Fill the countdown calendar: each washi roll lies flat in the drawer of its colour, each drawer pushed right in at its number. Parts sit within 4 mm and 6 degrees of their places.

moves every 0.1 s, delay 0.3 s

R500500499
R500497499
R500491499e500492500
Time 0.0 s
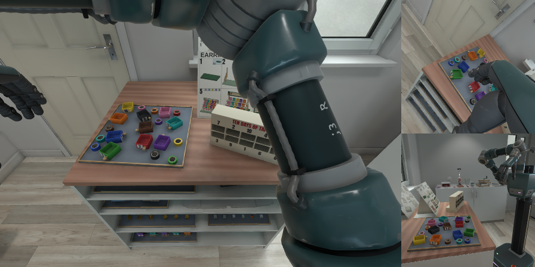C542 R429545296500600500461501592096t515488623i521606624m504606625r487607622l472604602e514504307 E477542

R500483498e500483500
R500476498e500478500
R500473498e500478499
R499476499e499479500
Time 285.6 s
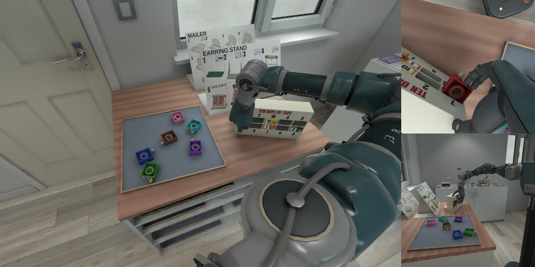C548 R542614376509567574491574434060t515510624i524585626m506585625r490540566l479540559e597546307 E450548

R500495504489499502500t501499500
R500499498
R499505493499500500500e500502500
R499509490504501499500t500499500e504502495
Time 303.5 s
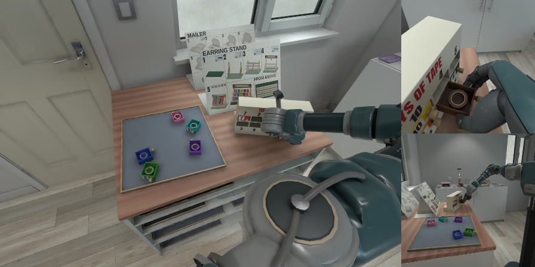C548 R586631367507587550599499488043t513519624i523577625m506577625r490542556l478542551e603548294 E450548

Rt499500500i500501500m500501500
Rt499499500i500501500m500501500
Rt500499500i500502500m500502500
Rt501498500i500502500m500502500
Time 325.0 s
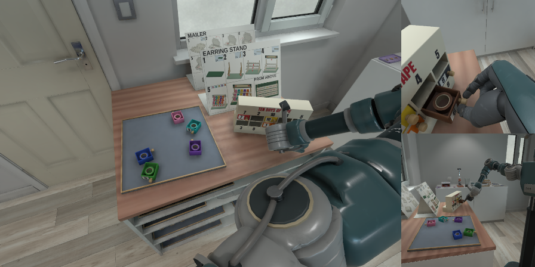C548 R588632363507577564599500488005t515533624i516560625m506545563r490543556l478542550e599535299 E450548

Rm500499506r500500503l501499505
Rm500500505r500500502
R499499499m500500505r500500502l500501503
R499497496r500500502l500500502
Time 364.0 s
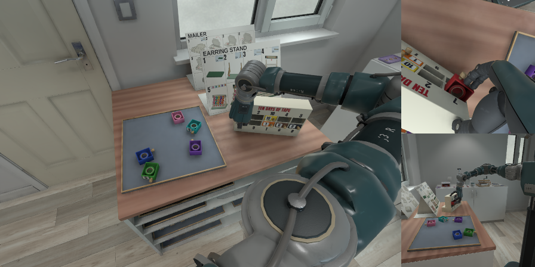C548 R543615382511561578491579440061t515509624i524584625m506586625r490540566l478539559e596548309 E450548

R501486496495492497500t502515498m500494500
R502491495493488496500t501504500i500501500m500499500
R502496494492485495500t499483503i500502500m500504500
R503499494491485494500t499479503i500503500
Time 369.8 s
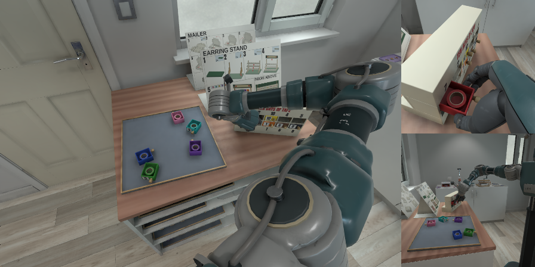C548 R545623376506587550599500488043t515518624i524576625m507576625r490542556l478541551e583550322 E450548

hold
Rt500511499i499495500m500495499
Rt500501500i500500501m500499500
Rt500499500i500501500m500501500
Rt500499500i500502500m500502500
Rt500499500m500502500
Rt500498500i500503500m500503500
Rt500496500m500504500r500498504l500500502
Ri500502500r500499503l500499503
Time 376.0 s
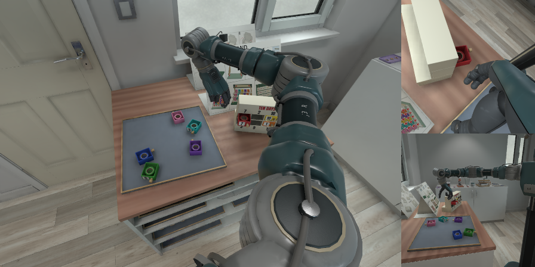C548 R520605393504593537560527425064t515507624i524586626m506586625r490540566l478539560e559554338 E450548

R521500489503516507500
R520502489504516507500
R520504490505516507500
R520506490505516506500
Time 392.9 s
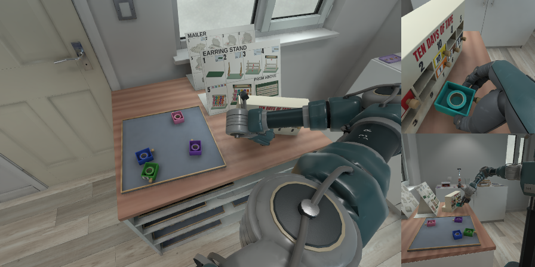C548 R558631367505587550600499491043t515516624i524574625m506574625r490542556l478542551e594554311 E450548

hold
R499499499
hold
hold
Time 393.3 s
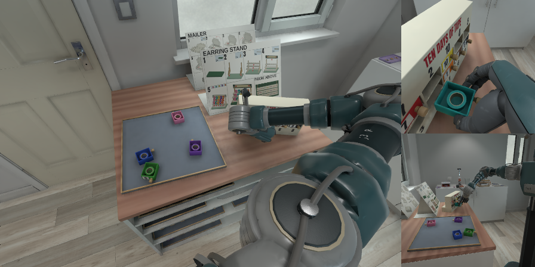C548 R560631370505587549600499491043t515516624i524574625m506574625r490542556l478542551e594554311 E450548

hold
hold
R499499500
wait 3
R499500500501501500500
R500500501
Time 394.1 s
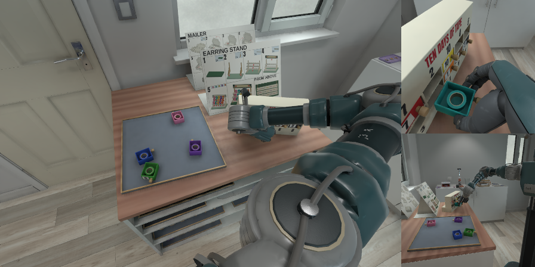C548 R559631370505587549600499491043t515516624i524574625m506574625r490542556l478542551e594554311 E450548

R500500503
R500499503
R500499503
R500499504
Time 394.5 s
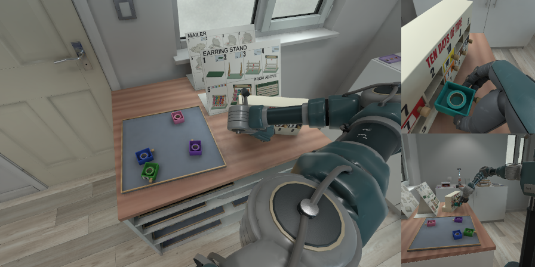C548 R559631371505586550600499491043t515516624i524574625m506574625r490542556l478542551e593554312 E450548

R500499505
R500499505e498503501
Re500503500
R500500503
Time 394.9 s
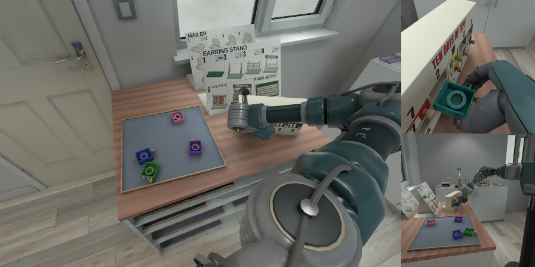C548 R559631373505586550600499491043t515516624i524574625m506574625r490542556l478542551e593554312 E450548

hold
Rt505522496m500490498r500501500
Rt504517497i499492498m500492498
R499500501t501506500i500497500m500497500r500500499
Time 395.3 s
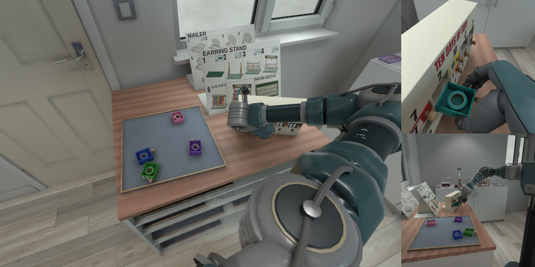C548 R560631374505587550600499490043t513517624i523574625m506575625r490542556l478542551e593555313 E450548

Rt500499500i500501500m500501500r500499500
Rt500499500i500501500
Rt500498500i500502500m500501500
Rt500498500i500502500m500502500
Rt501495500i500506500m500506500r500500501l500499501
Rt502496500m500506500r500500504
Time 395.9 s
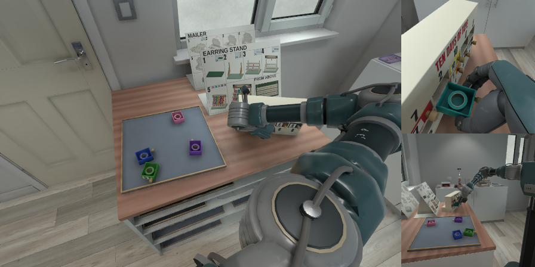C548 R560631374505586550600499490047t512515624i523576625m506577625r490542556l478542551e593555313 E450548

Rt502498500m500504500r500499504l500499504
Rm500501500r500499507
R500498498r500499505l501499506
R499492496r500499505
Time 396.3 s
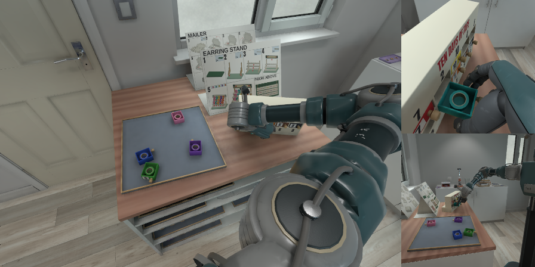C548 R560631374505586550600499491056t513511624i523582625m506582625r490542557l478541552e593555312 E450548

R499486493r500500502l501499503
R500480491500502501500r500500502
R500476489499505503500t501498500i500503500m500502500l500500501
R500479490497509506500t501492500i500509500m500508500
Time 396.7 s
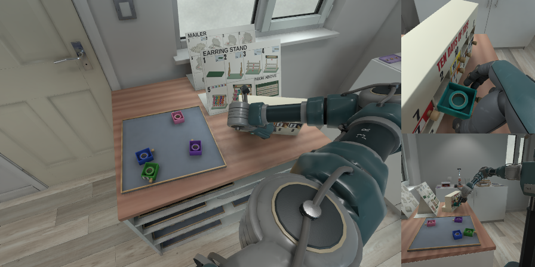C548 R560630374505586550600499491058t514510624i523583625m506583625r490540564l478539558e593555312 E450548

R501484493496513508500t500487500i500513500m500513500e504506494
R502487495496515510500t500484500i500514500m500515500e503507495
R502488495497516511500t500489500i500510500e502504496
R502488494498516511500e502496497
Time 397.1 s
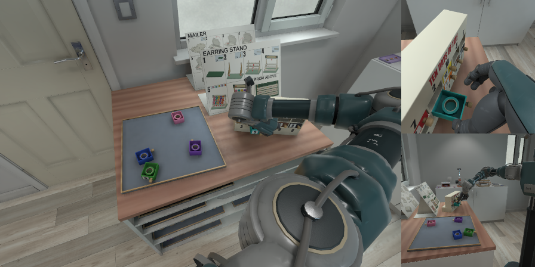C548 R560621370505588548599504484064t515508624i523586625m506586625r490540566l478539559e596555308 E450548

R503488495498516510500e503489498
R502488495499516510500e503488497
R501488496500516511500
R501488498501516511500
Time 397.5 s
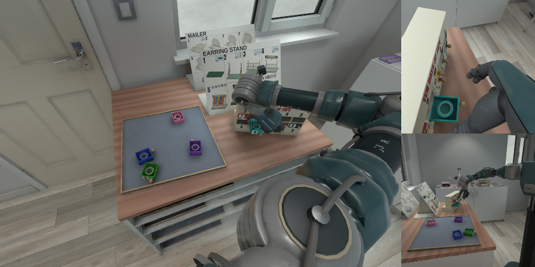C548 R560616368502590543591517461094t515492624i523601625m506601625r490540566l478539559e597556306 E450548

R501489500502516511500
R499491503502516511500
R498493505503516510500
R497497507504516510500
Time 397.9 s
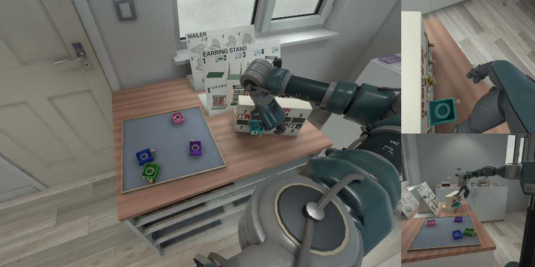C548 R561612367498590543576530442094t515492624i523602625m506601625r490540566l478539559e599554304 E450548

R496500508505516509500e501494501
R496502509505516509500
R496503508506516509500
R496503508506516509500
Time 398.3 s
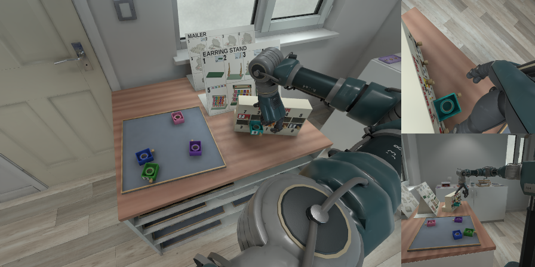C548 R561609369495588548554542428094t515492624i523602625m506601625r490540566l478539559e599556303 E450548

R496504507507516508500
R496505508507516507500
R496505507508516507500
R496505507508516506500
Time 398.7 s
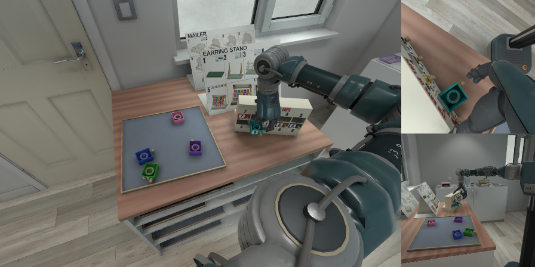C548 R559610373496583555530554421094t515492624i523602625m506601625r490540566l478539559e599554302 E450548

R496505506508515505500
R496504505506511504500e501505498
R497502503504507503500
R499501500502504502500
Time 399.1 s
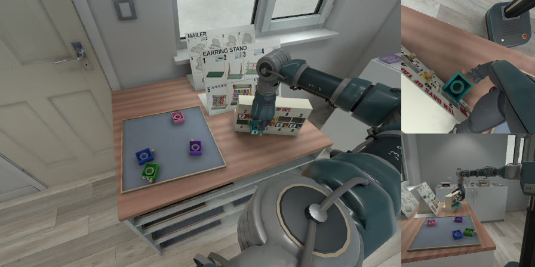C548 R558612377502576565505564424094t515492624i523602625m506601625r490540566l478539559e600555301 E450548

hold
R499499499500500500500
hold
hold
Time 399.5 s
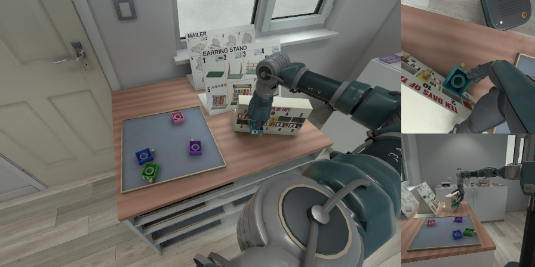C548 R557613379507572569493569428094t515492624i523602625m506601625r490540566l478539559e600556300 E450548

R499503499
R499506498
R499507496
R499508493
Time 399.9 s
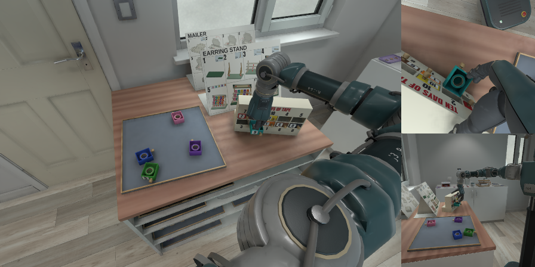C548 R557613379507572569493569428094t515492624i523602625m506601625r490540566l478539559e600556301 E450548

R499509491502500500500
R499509491504500499500
R499510493506499499500t500505501
R499512495508500499500t500508502
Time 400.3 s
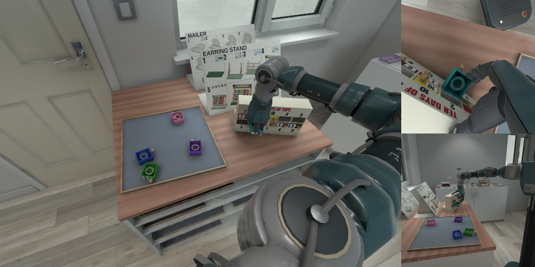C548 R557616378507572569493569428095t515491624i523602625m506601625r490540566l478539559e601556300 E450548

R499510497507500499500t500511503
R500507497505500499500t500515505
R500504499t500519506
R500502500502500500500t500521506
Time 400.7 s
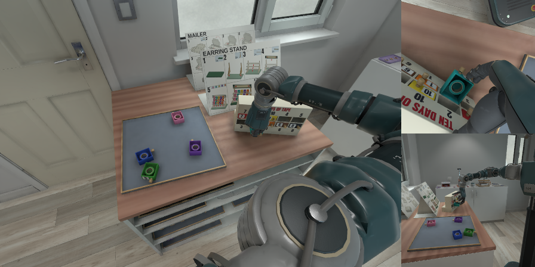C548 R557620377508566575494576435096t515482621i523601625m506601625r490540566l478539559e602556297 E450548

R500502502502500500500t500524506e501504498
R500502502503500500500t500524506m501499500
R500502503503500499500t500524506
R501503503504500499500t500525506i501496501
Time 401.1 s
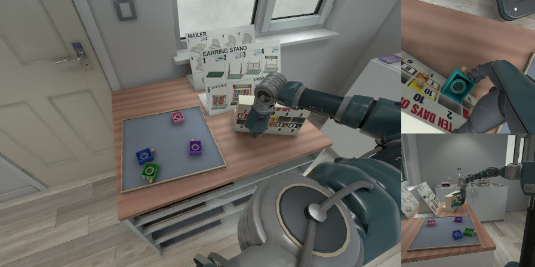C548 R557620377508561579494580440096t515482621i523602625m506602625r490540566l478539559e603556295 E450548

R501503503504500499500t499523505m501496501
R502504503504500499500t498519504i501494501m501495501
R502504504504500498500t497514503
R502504504504500498500t496509503i501494502m501495501
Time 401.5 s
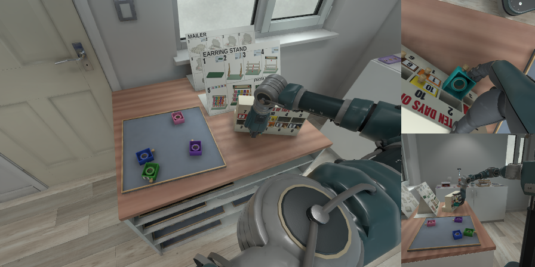C548 R557620379508556582494583444096t516488621i523605624m506604625r490540566l478539559e604557295 E450548

R501504504504500499500t496505502
R501503504504500499500t496501501i501495502m501495501
Rt497500500
hold
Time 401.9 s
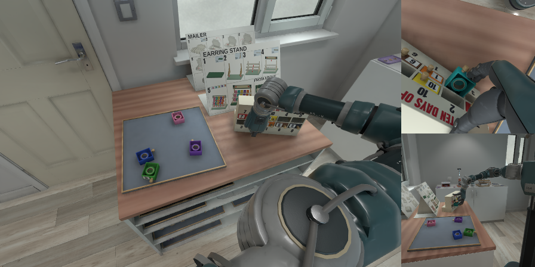C548 R557620380509552585495586449096t515491621i523602625m506603625r490540566l478539559e604557294 E450548

Ri501496501m501496501
hold
Rt499502501
R500498503499499499500
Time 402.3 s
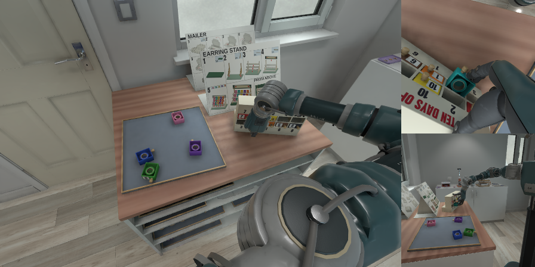C548 R557621380509549587495587451096t513487620i523601626m506601625r490540566l478539559e604557293 E450548

R500496502497499499500i501497500
R500494501496500499500t500502500
R500492500495500500500t501501500i501498500m500499500
R499490500495500500500t502502502i501500500
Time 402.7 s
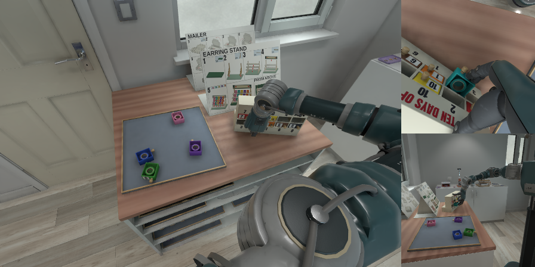C548 R557620380508551586495586450096t513488621i524600626m507600626r490540566l478539559e604557293 E450548

R499490501495500500500t502505503i500497499m499498499
R500492503494500500500t502506501m499497499
R500493504494500501500t501506500
R499498502496500501500t501508501i499498500m500497500r500500499
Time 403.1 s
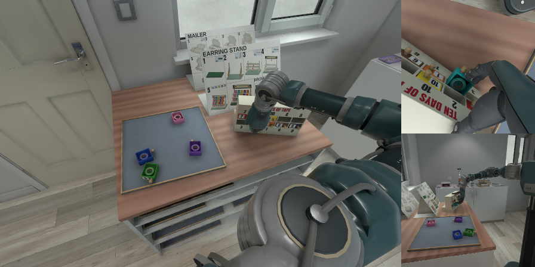C548 R557617379508557582495582443093t514491624i525598626m507598626r490540566l478539559e603557294 E450548

R498503498498500500500t500502500i499501500m501500500r500500499
R499507494500500499500r500499500
R499509493502500500500m500501500r500500501e501503497
R499511493504501500500e502504495
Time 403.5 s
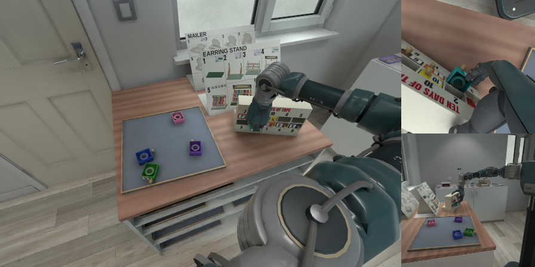C548 R557616381507563578494578438080t515499624i524594625m506595625r490540566l478539559e602556297 E450548

R500512494506500499500t500504501
R500513495507500499500
R500512496506500499500t500511502
R500509497504500499500t499515502
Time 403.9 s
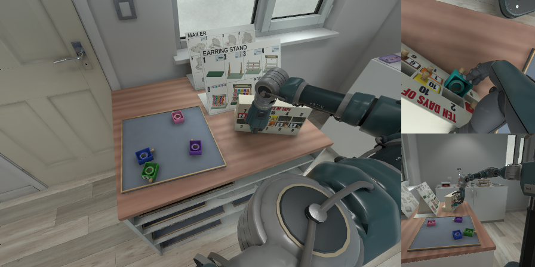C548 R557618379508559580494581441090t515491623i524596625m506596625r490540567l478539559e603556296 E450548

R500505499502500499500t499519503
R500504500502500500500t499521503
R500505501503500500500t499523503i500499501
R501505501504500499500t498524503m500497501
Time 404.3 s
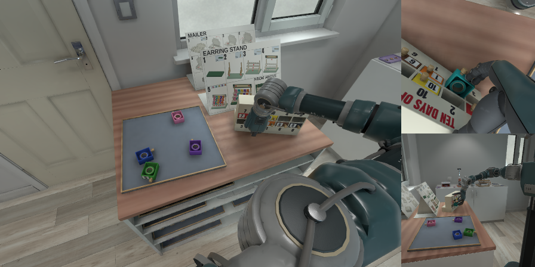C548 R557620379508551586496586449096t516486622i524596625m506597625r490540567l478539559e604556294 E450548

R501505501505500498500t498525502i500497501
R501505502505500499500t498527502i501496501m501495501
R501505502505500499500t498527501i501496501
R501505501505500499500t498527501i501496501m501495501
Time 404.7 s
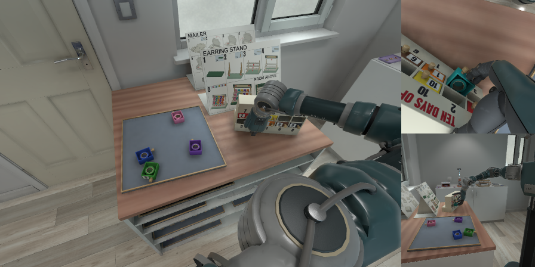C548 R557620381508546588496589454095t516489623i523598625m506599625r490540567l478539559e604556294 E450548

R501505501505500499500t498527501i500496501m501494501
R501506501505501498500i500496500
R501505501504501498500i500496500m501493500
R500505500502500499500
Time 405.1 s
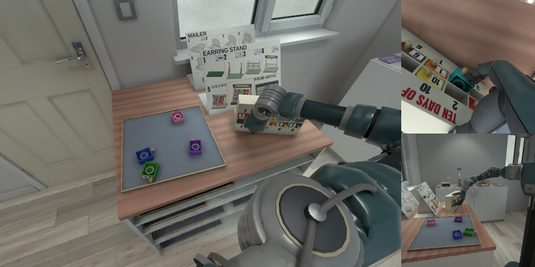C548 R557619382508539591496592461089t515494624i524597626m506598625r490540567l478539559e605556293 E450548

hold
hold
R500505500502500499500t498526501m501493500
R500505501504500498500
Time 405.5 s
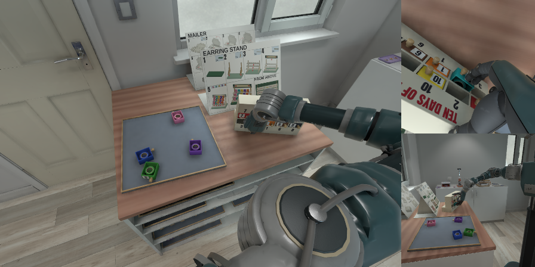C548 R557619383509535593496594465087t515494624i524595625m506597625r490540567l478539559e605557292 E450548

R501505501506500498500t498527501
R501504501507500498500m500494501
R500504501507500499500i500499500
R500504501507500499500t499527501
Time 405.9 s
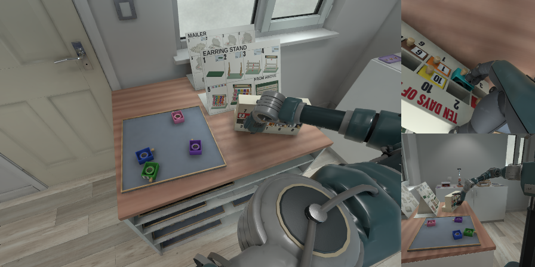C548 R557619383509532594497595468086t515494624i524595625m507595625r490540567l478539559e605557292 E450548

R500505500507500498500t500526501
R499505500507500498500i500501500m500497501
R499505500507500499500t500525501i500502500
R499504500506500499500m500498501
